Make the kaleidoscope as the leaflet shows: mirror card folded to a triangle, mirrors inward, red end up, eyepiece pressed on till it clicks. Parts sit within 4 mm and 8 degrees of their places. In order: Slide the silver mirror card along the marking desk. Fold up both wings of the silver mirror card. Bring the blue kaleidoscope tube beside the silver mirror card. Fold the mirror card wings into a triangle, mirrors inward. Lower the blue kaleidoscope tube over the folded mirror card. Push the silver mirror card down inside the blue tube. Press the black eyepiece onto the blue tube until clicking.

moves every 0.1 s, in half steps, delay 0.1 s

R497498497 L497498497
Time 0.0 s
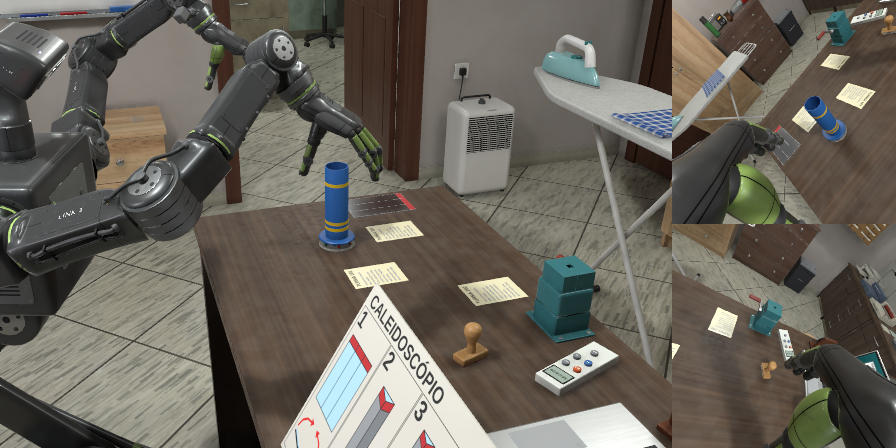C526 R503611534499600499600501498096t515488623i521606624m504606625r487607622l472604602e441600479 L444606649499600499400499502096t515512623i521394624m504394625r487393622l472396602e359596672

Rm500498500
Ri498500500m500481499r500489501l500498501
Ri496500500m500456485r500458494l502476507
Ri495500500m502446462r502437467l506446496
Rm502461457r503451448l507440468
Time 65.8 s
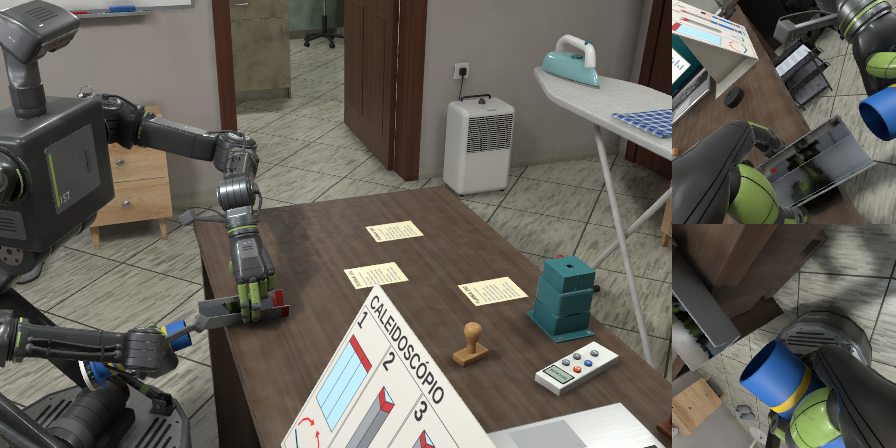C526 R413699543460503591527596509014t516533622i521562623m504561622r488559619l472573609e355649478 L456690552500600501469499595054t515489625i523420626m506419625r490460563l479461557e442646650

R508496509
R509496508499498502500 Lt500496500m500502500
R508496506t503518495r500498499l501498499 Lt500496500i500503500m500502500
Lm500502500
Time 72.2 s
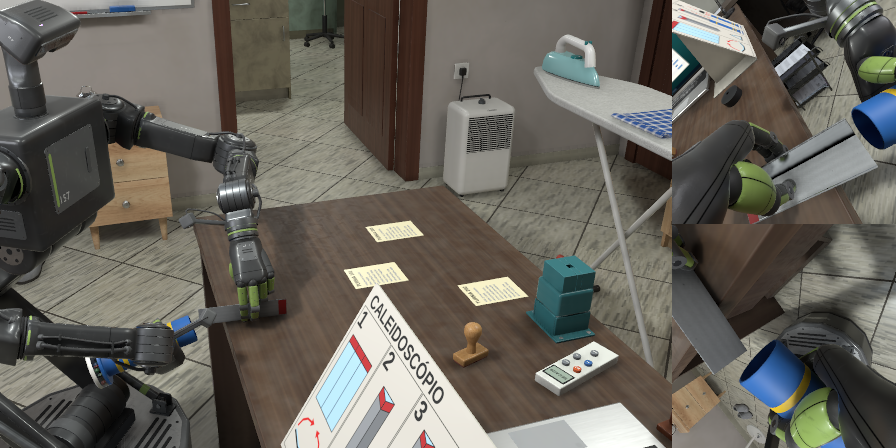C526 R415699545458503591527596509014t516532622i521562623m504561622r488559619l472572608e358650479 L456691552500600501469499595008t515454622i523432625m506430625r490459564l479461558e441647650

Lt499506502
Lt497520506
Lt496523507
Lt496527506
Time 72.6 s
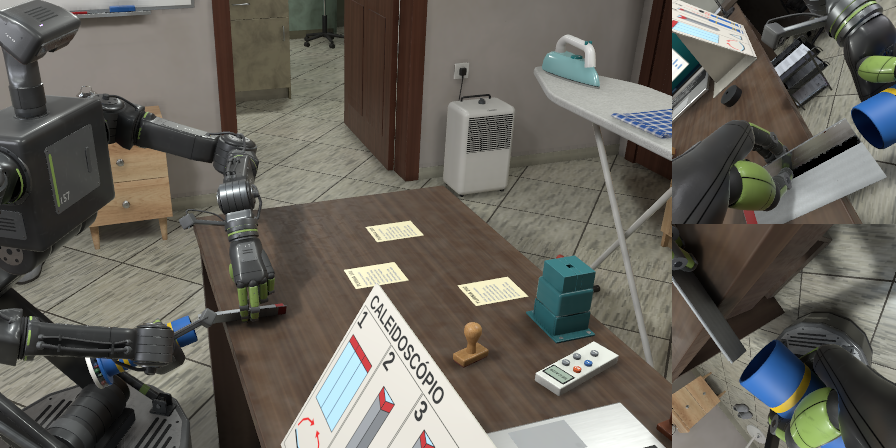C526 R415699545458503591527596509014t516532622i521562623m504561622r488559619l472572608e358650479 L456691552500600501469499595004t516451620i523433625m506431625r490459564l479461558e441647650

Lt495529503
Lt497523502
Lt500507501
Lt502487500
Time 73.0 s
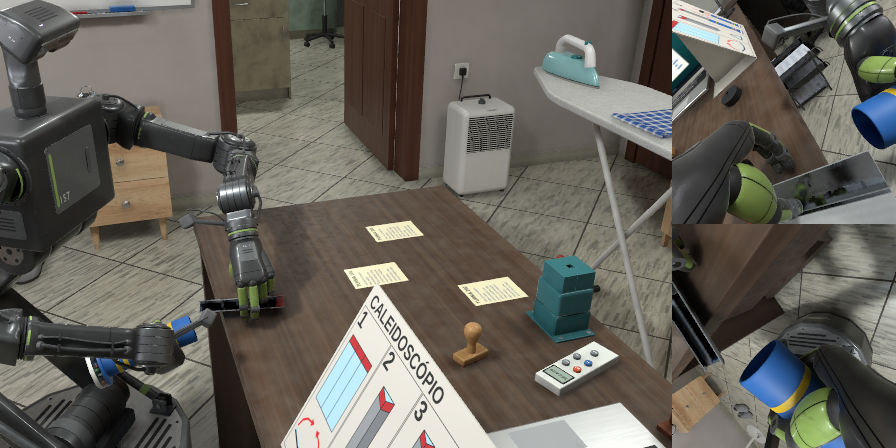C526 R415699545458503591527596509014t516532622i521562623m504561622r488559619l472572608e358650479 L456691552500600501469499595036t511484626i523433625m506431625r490459564l479461558e441647650

Lt503480498
Lt502483498
hold
hold
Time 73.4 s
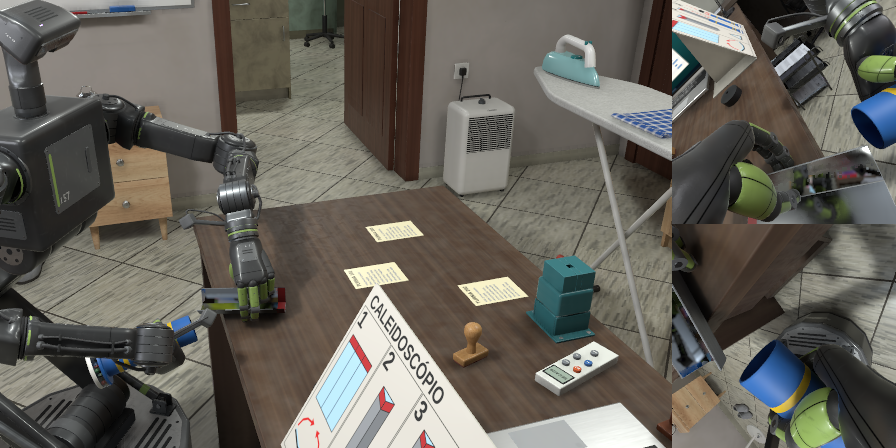C526 R415699545458503591527596509014t516532622i521562623m504561622r488559619l472572608e358650479 L456692552500600501469499595020t514468625i523433625m506431625r490459564l479461558e441648650

Lt500498499
hold
hold
hold
L499494502t501519501i501491501m500493501r500500502l500500501
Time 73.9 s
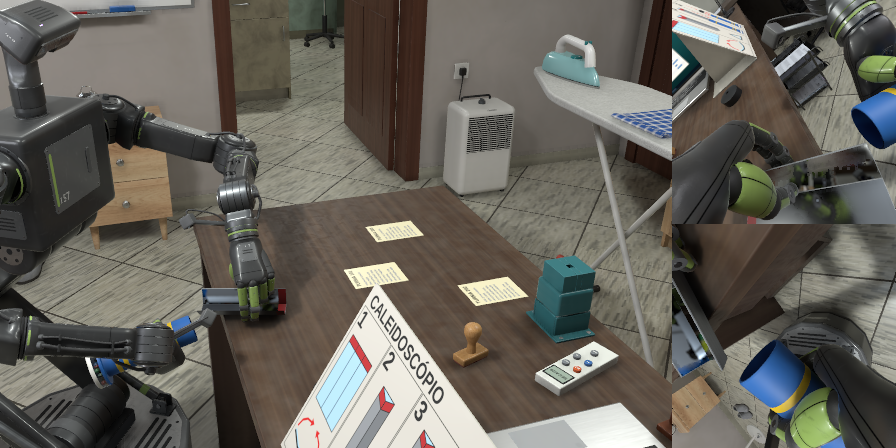C526 R415699545458503591527596509014t516532622i521562623m504561622r488559619l472572608e358650479 L456691552500600501469499595016t514463624i523433625m506431625r490459564l479461558e441648650

L499490502t501531501i501479501m500481501
L500488497t501539500i500469500m500471500
L501488496m500477500
L502486494i500488499
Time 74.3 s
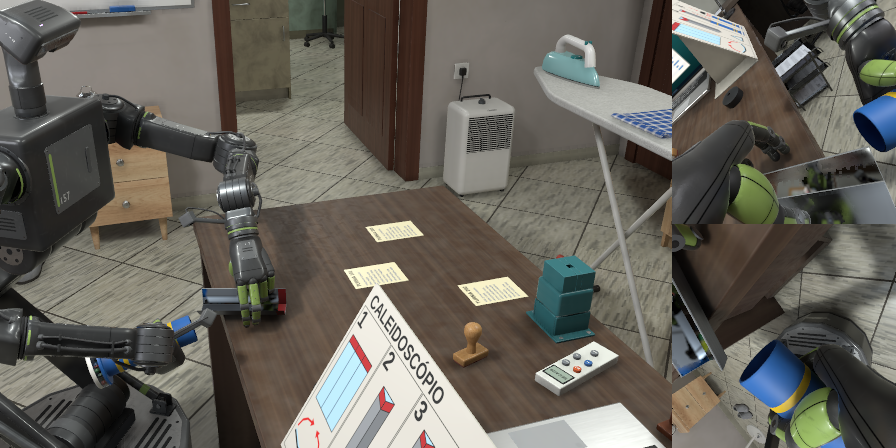C526 R415699545458503591527596509014t516532622i521562623m504561622r488559619l472572608e358650479 L456690551500600501469499595077t515499626i524406626m506407626r490459566l479461559e441647650

L502482491
Rt504520494r500499500l500498500 L501478493
L501474496
L500468500
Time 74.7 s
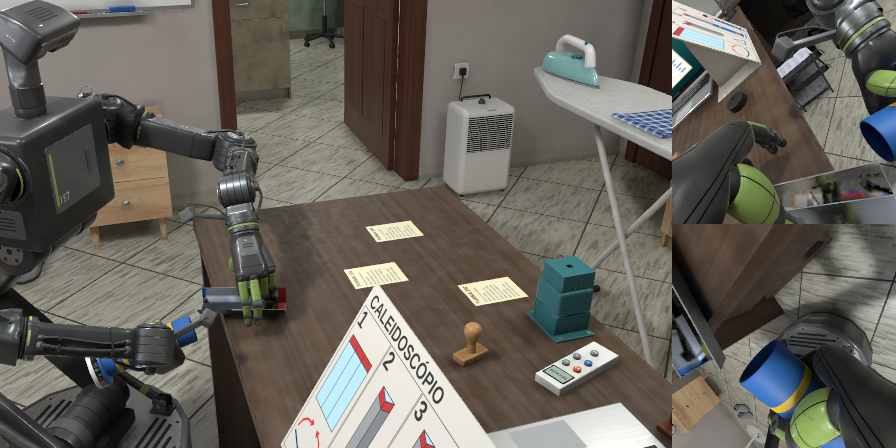C526 R415699545458503591527596509014t516532622i521562623m504561622r488559619l472572609e358650479 L457686549500600501469499595092t515507624i524400625m506400626r490459566l479461559e442645648

L498468506498502499500
L497480513498510499500
L495494519499518502500
L495498522499520502500
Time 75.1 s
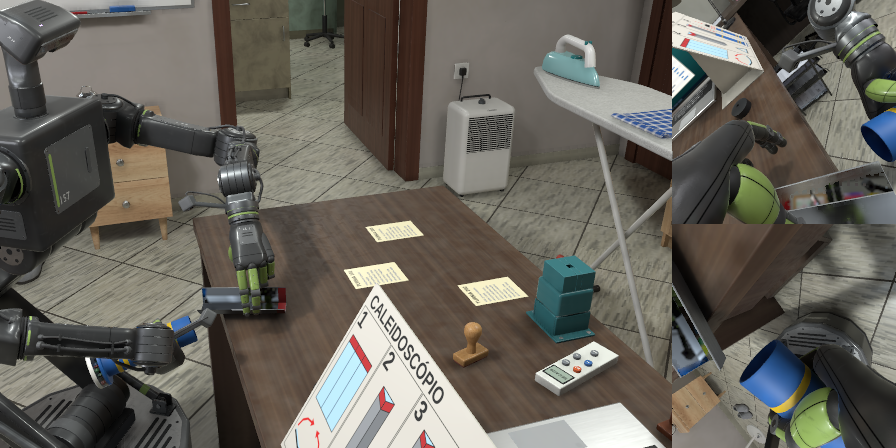C526 R415699545458503591527596509014t516532622i521562623m504561622r488559619l472572609e358650479 L457681550501600500474500596092t515507624i524400625m506400626r490459566l479461559e442643649

L495498522500520500500
L495500522500520500500
L495500522500522500500
L495498522500522500500
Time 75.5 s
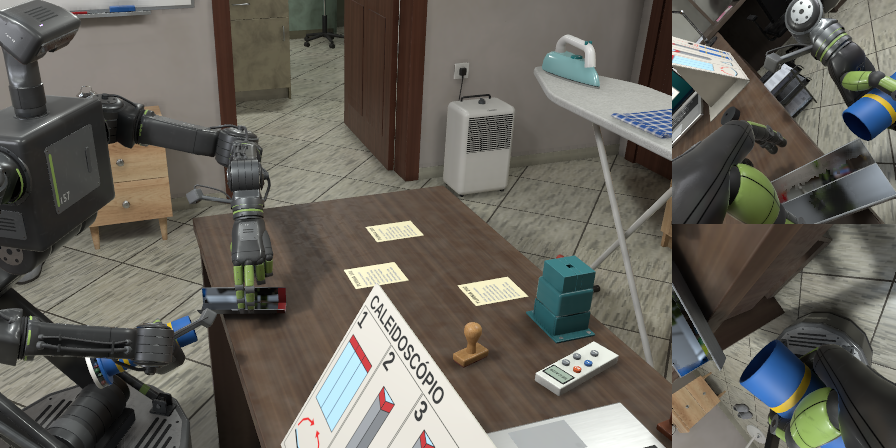C526 R415699545458503591527596509014t516532622i521562623m504561622r488559619l472572609e358650479 L456682555500600500489500599092t515507624i524400625m506400626r490459566l479461559e442644653

L497498520500518500500
L497500513500512500500
hold
hold
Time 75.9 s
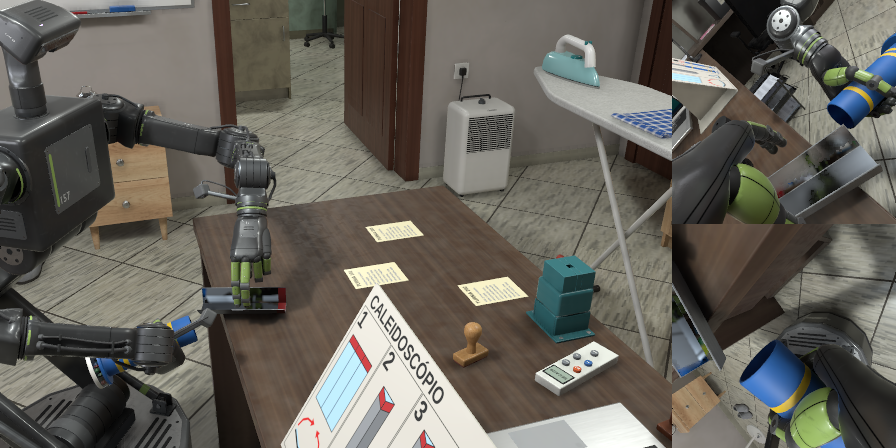C526 R415699545458503591527596509014t516532622i521562623m504561622r488559619l472572609e358650479 L455682558500600500501500600092t515507624i524400625m506400626r490459566l479461559e442645655

hold
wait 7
L497498503497500500500
L497502503492498501500
L497506503488498498500
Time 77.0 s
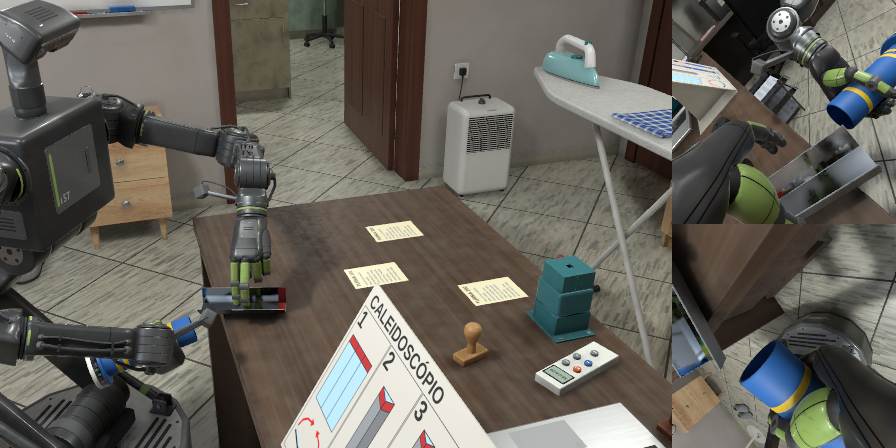C526 R415699545458503591527596509014t516532622i521562623m504561622r488559619l472572609e358650479 L455682558500600498501502600092t515507624i524400625m506400626r490459566l479461559e442645655

Rr500497499 L497508503488498498500
L497508503489498501500
L499508502489498501500
L499508502490500500500
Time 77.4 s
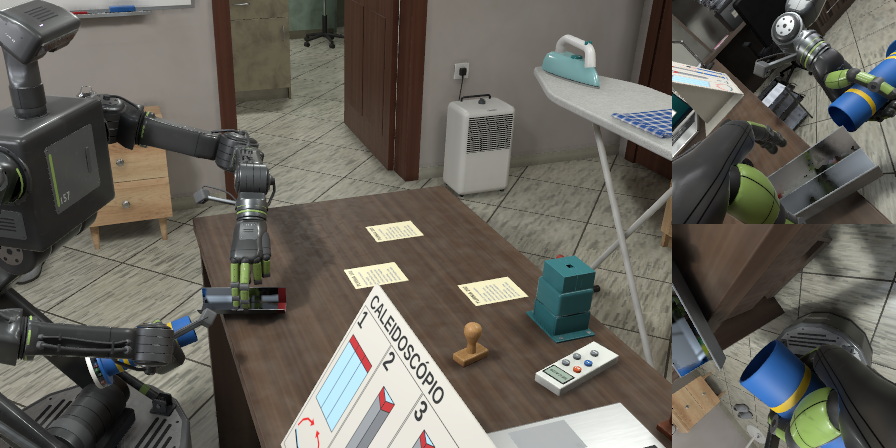C526 R415699545458503591527596509014t516532622i521562623m504561622r487559619l472572609e358650479 L455684558500599490499510599092t515507624i524400625m506400626r490459566l479461559e441649659

L496508502493500499500
L496508502496500499500
L499508502496500499500
L500508503
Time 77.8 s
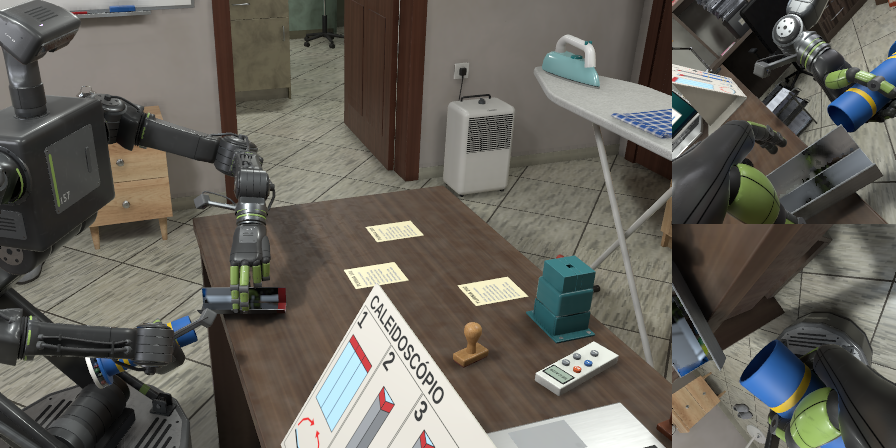C526 R415699545458503591527596509014t516532622i521562623m504561622r487559619l472572609e358650479 L454686557500599485499515599092t515507624i524400625m506400626r490459566l479461559e440652661

L499508502e500498503
L499510502
L500508503
L499508504
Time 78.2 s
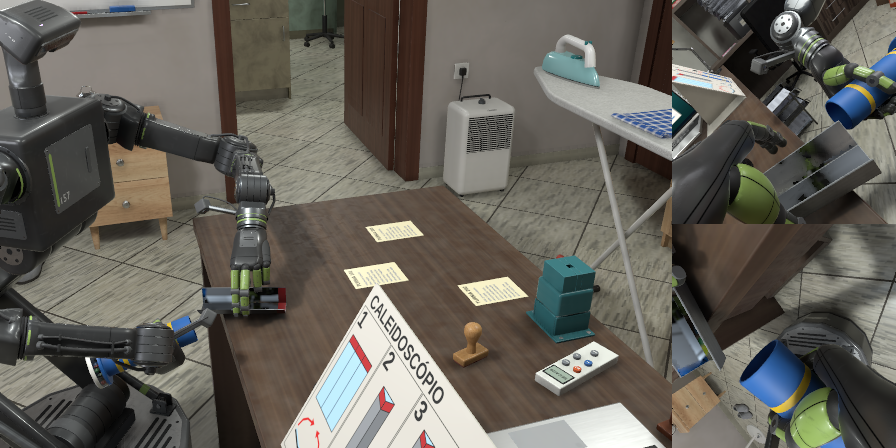C526 R415699545458503591527596509014t516532622i521562623m504561622r487559619l472572609e358650479 L455689557500599484499516599092t515507624i524400625m506400626r490459566l479461559e440653662

L497508503
L499508502
L499508502
L499508502
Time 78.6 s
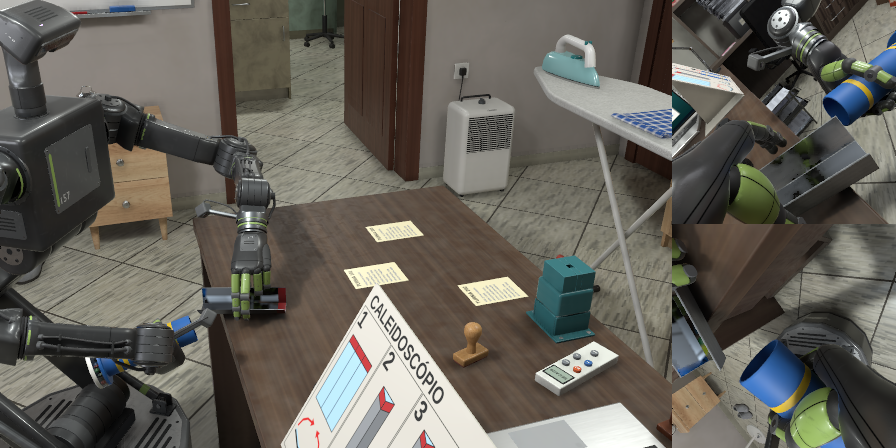C526 R415699545458503591527596509014t516532622i521562623m504561622r487559619l472572609e358650479 L455691557500599484499516599092t515507624i524400625m506400626r490459566l479461559e440654662

L497498503
hold
hold
hold
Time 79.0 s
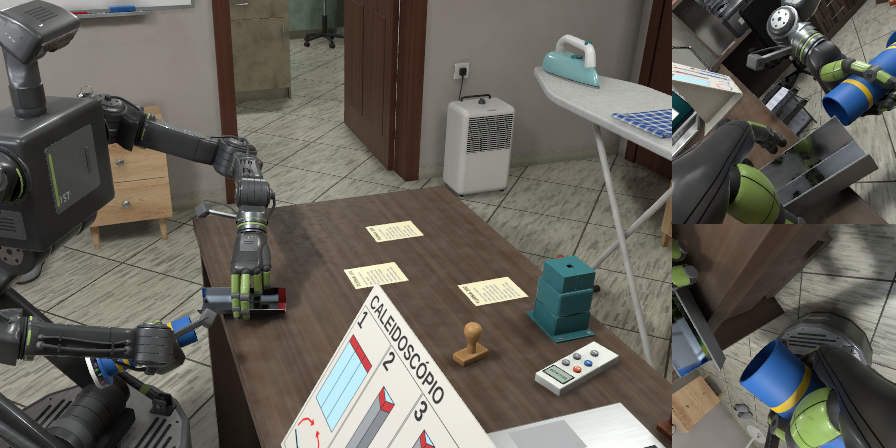C526 R415699545458503591527596509014t516532622i521562623m504561622r487559619l472572609e358650479 L455691557500599485499515599092t515507624i524400625m506400626r490459566l479461559e440654662

L499498502
hold
Lt500488500i500512500m500511500
L499496502
Lt500489500i500511500m500511500
Lt500490500i500512500m500512500
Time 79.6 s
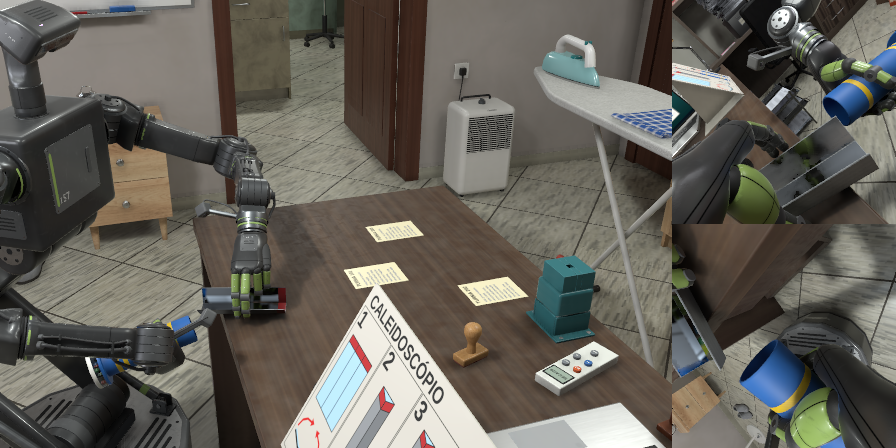C526 R415699545458503591527596509014t516532622i521562623m504561622r487559619l472572609e358650479 L455691557500599484499516599074t515498625i524410625m506409626r490459566l479461559e440654662

Lt500489500i500512500m500512500
Lt500490500i500511500m500511500
L499498502t500502500i499500500
Lt500501500i499500500m500500499r500500499
